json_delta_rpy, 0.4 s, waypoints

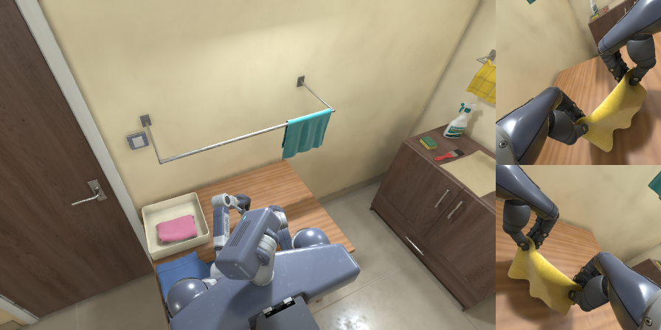R 430 -262 914, 14 3 -99, 84 -53 10, 5, tips 16 26 124, 21 46 124, 3 46 125, -12 46 122, -28 86 110. L 527 -173 914, -4 -13 -99, -46 88 -10, 3, tips 17 -29 124, 21 -47 125, 3 -47 125, -13 -47 121, -28 -88 110. Base. Camera -273 180 2159, 63 -29 -72, -41 -91 0

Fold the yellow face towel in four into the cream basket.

{"right": {"position": {"x": 8.7, "y": 23.5, "z": 40.0}, "rotation": {"roll": -2.1, "pitch": -2.1, "yaw": 4.6}, "grip": 0.00, "thumb": {"thumb_x": 3.6, "thumb_y": 37.6, "thumb_z": -16.1}, "index": {"index_x": -2.8, "index_y": -19.2, "index_z": -10.0}, "middle": {"middle_x": 2.3, "middle_y": -8.4, "middle_z": -5.0}, "ring": {"ring_x": 0.0, "ring_y": 0.1, "ring_z": 0.0}}, "left": {"position": {"x": 1.6, "y": 28.2, "z": 38.3}, "rotation": {"roll": -2.2, "pitch": -1.7, "yaw": 4.1}, "grip": 0.00, "thumb": {"thumb_x": 3.0, "thumb_y": -38.4, "thumb_z": -17.0}, "index": {"index_x": -3.1, "index_y": 19.5, "index_z": -10.4}, "middle": {"middle_x": 1.7, "middle_y": 10.4, "middle_z": -6.2}, "ring": {"ring_x": 0.1, "ring_y": -0.2, "ring_z": 0.3}, "little": {"little_x": 0.3, "little_y": -0.7, "little_z": 0.1}}}
